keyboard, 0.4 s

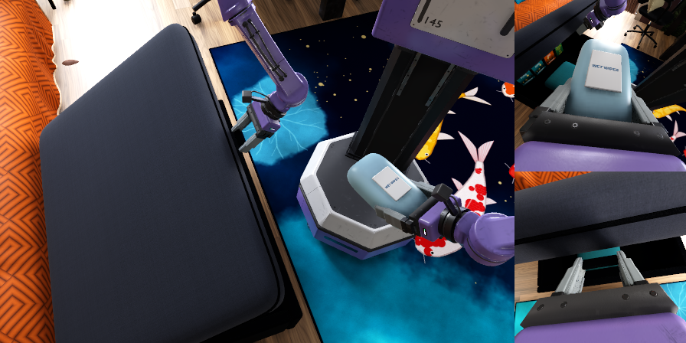R -28 917 609, -63 75 -21, -32 0 95, 60. L 318 767 357, -51 58 64, 78 0 62, 88. Camera 1592, 2 88 48, 100 -2 0

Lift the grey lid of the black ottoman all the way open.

R> a49 r78 s16 x10 L> x10
